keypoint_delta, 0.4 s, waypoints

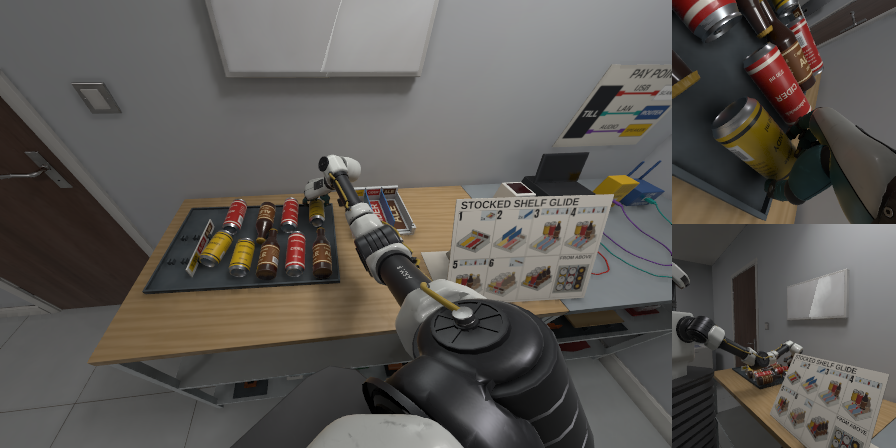R -68 561 678, -3 93 37, -100 0 -8, 35, tips 15 11 124, 15 79 125, 7 44 72, -10 40 64, -21 39 57. Base. Head -40 43. Camera 602, 1 70 71, 100 -2 0

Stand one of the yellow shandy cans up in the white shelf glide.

R500475506484499498514499501t501516498i501485498m500500495r500500495l501501497 B500500500 E501500
